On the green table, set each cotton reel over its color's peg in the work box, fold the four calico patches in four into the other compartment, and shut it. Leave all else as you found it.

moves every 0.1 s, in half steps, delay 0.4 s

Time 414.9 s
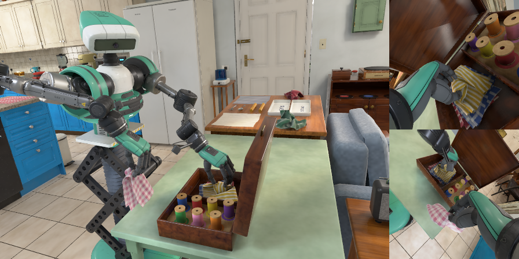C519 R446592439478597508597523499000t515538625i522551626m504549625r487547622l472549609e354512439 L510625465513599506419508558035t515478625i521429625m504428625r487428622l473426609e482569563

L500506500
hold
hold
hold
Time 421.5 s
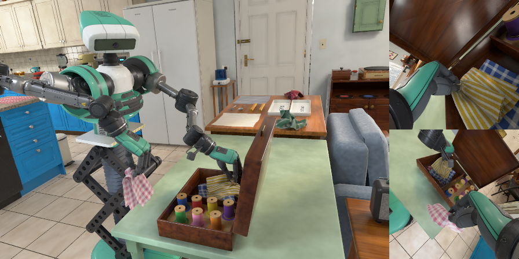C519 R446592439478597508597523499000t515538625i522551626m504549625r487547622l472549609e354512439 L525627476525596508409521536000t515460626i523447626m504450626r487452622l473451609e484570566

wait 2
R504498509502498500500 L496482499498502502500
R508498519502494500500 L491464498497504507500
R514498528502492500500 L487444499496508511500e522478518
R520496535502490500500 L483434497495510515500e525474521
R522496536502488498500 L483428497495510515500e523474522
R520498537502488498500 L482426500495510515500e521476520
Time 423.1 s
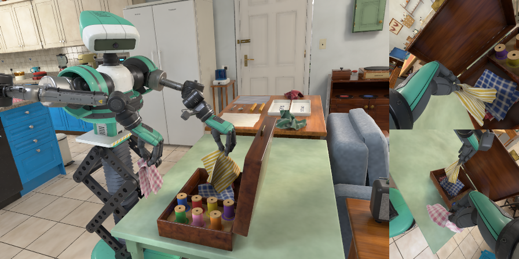C519 R454591454479597507597520515000t515538625i522551626m504549625r487547622l472549609e360521432 L518597477508600500413507549000t515460626i523447626m504450626r487452622l473451609e493560575

R520498539502488498500 L519466561499520504500
R520498537502488498500 L525478568500522502500
R520498537501488496500 L525492570500522502500
R520498537501488496500 L525496570500522502500
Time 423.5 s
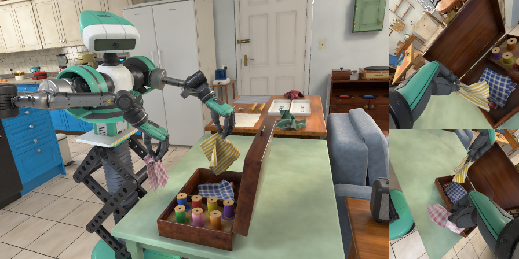C519 R458591462481598507596517524000t515538625i522551626m504549625r487547622l472549609e364529429 L518583483502600500419502559000t515460626i523447626m504450626r487452622l473451609e496556582

R520498539501488496500 L525498570500522502500
R520498539501488496500 L527498570500522500500
R520498539499486496500 L527498570500520500500
R522498536500486498500 L527498572500520500500e492494567
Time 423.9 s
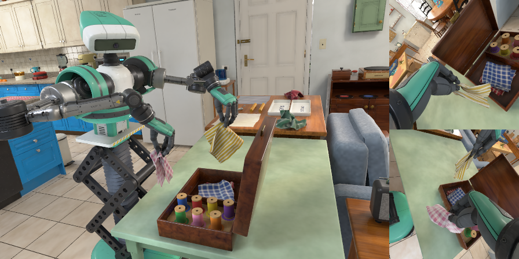C519 R463590470483598506593514533000t515538625i522551626m504549625r487547622l472549609e370543427 L522578497501600500429501571000t515460626i523447626m504450626r487452622l473451609e499555597

R524500536502486498500 L527498570500522500500
R524500534501486496500 L527498570500522500500
R524498534501486494500 L527498570500520502500
R525500533499484496500 L527498570500520502500
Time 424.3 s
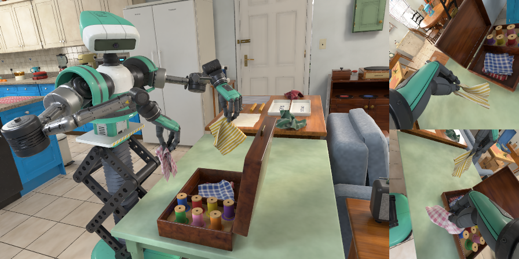C519 R467590478485599505590511541000t515538625i522551626m504549625r487547622l472549609e379555427 L527578512500600500441501581000t515460626i523447626m504450626r487452622l473451609e498556612

R527500533499484496500 L527500572502522500500
R527500533501484496500 L527500572500522500500
R527500531501484494500 L527498570500520500500
R527500531499482494500 L527498570500520500500
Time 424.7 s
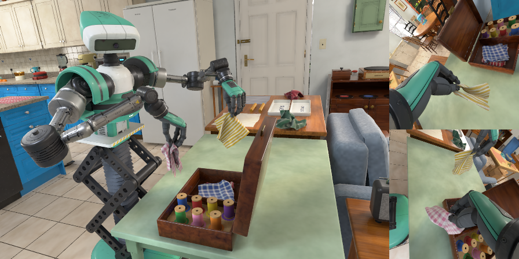C519 R472590485488599504586509551000t515538625i522551626m504549625r487547622l472549609e388564429 L533578527500600499454501589000t515459626i523447626m504450626r487452622l473451609e495556625

R529500529499482496500 L525498570500522500500
R529500529501482496500 L527500570500522500500
R529500529501482494500 L527504570500520500500
R529502529499484494500 L527506570502520500500e490490519
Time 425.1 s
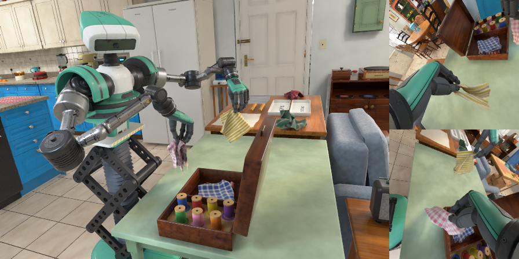C519 R478590492490600503579506561000t515538625i522551626m504549625r487547622l472549609e398569432 L539578542500600500468500595000t515459626i523447626m504450626r487452622l473451609e491555634

R529500529499484494500 L527508568502520502500
R529500531499482494500 L527508568500518500500
R529502529499482496500 L527514568500518500500
R531502528499482496500 L527514570500518500500
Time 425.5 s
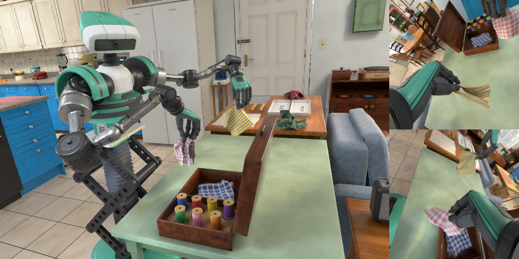C519 R484591498494600502571503571000t515538625i522551626m504549625r487547622l472549609e407573436 L545578556500600499483501599000t515459626i523447626m504450626r487452622l473451609e488555639

R532504526501484496500 L527514568500518500500i497511496
R532508524501484496500 L527512568502518500500
R531514520499484496500 L527512568502520500500
R530518518499484496500 L527512568502520500500
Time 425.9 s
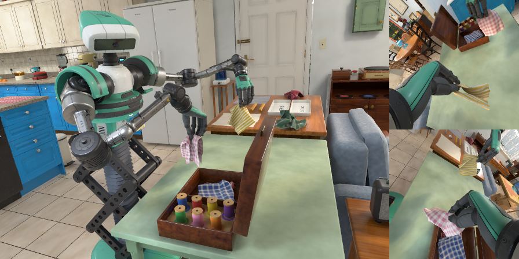C519 R490591504497600500561502579000t515538625i522551626m504549625r487547622l472549609e415574440 L550580571500600499497501600000t515459626i523447626m504450626r487452622l473451609e487553642

R531524512500486498500 L527514568500518500500
R530526508500488500500 L527512568500518500500
R526526507500490500500 L523512562502516500500
R524522507500492500500 L520510555502514500500
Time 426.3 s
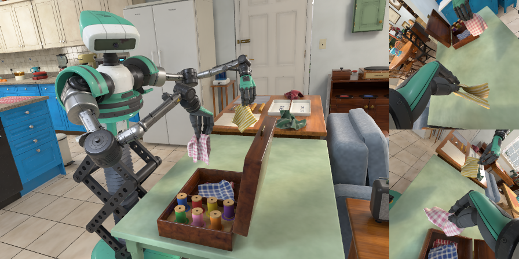C519 R497593509499600500551500586000t515538625i522551626m504549625r487547622l472549609e423575445 L556583586500600500511500599000t514459626i521447626m504450626r487452622l473451609e488553641

R519516504500494500500 L515508542502512500500
R513512503500494498500 L511506530500510500500
L506504517
R500502502
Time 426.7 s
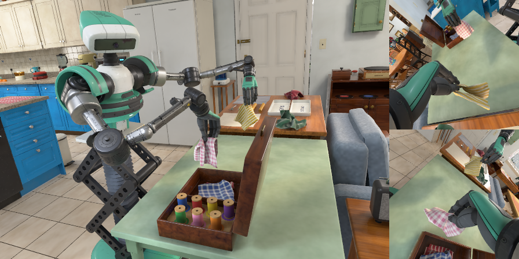C519 R503598512500600500543500590000t515538625i522551626m504549625r487547622l472549609e427576449 L561586600500600499523501597000t514460626i521447626m504450626r487452622l473451609e491551637

L500498500502500500500
hold
hold
hold
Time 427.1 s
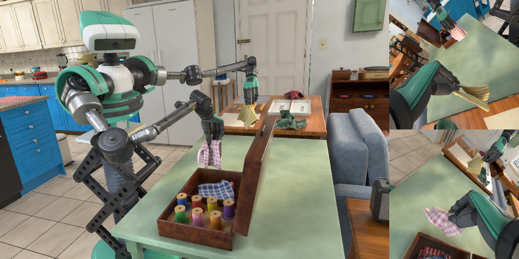C519 R507601512500600499540500592000t515538625i522551626m504549625r487547622l472549609e430576452 L564588607500600499530501595000t514460626i521447626m504450626r487452622l473451609e493549632

hold
hold
hold
hold
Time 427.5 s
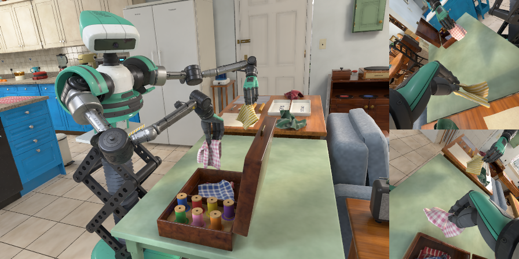C519 R506601513500600499540500592000t515538625i522551626m504549625r487547622l472549609e430576452 L564587607500600500530500595000t514460626i521447626m504450626r487452622l473451609e494549632

hold
hold
hold
hold
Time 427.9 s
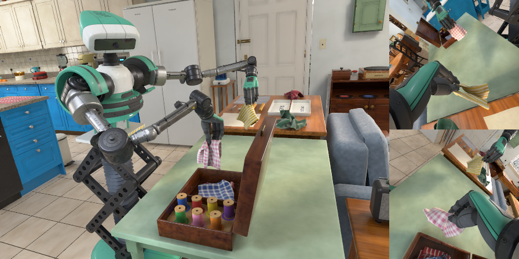C519 R506601513500600499540500592000t515538625i522551626m504549625r487547622l472549609e430576452 L564587607500600500530500595000t514460626i521447626m504450626r487452622l473451609e494549632

hold
hold
hold
hold
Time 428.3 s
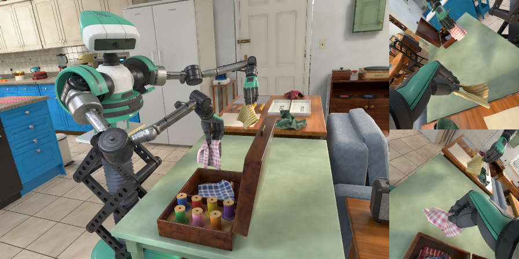C519 R507601513500600499540500592000t515538625i522551626m504549625r487547622l472549609e430576452 L564587607500600500530500595000t514460626i521447626m504450626r487452622l473451609e494549632

hold
R500506502500500502500 L497508497
R501516504498500502500 L497520495502500500500
R504524507497500503500 L496532491504500499500
R504530509494500501500 L496538489
R504532511494500501500 L495540487504500499500e492514510
R505532513496500501500 L495540487503500497500
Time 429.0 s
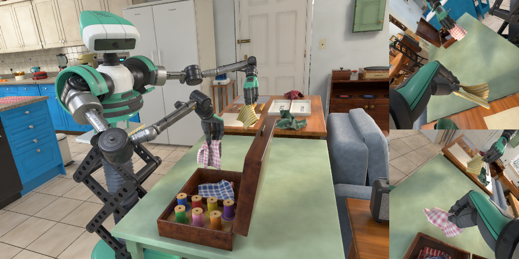C519 R507602513500600500540500592000t515538625i522551626m504549625r487547622l472549609e430576452 L564588606500600500530500595000t514460626i521447626m504450626r487452622l473451609e493549632

R506528517496500501500 L495540485503500497500
R506526519496500501500 L495540485
R508526521 L492540481502500500500
R509526523498500500500 L492538479504500499500
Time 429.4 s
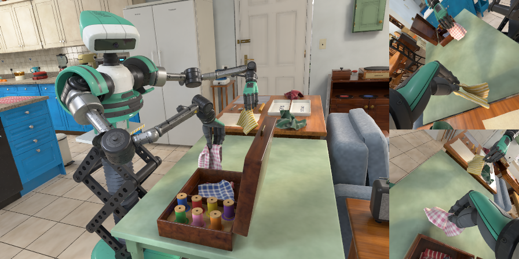C519 R507608514498600496540504592000t515538625i522551626m504549625r487547622l472549609e431578454 L563596604500600503530497595000t514460626i521447626m504450626r487452622l473451609e492552633

R508526521 L491536477
R509524523498500500500 L491534475502500500500
R509526523496500501500 L490532473502500498500
R509524523 L490534473504500499500
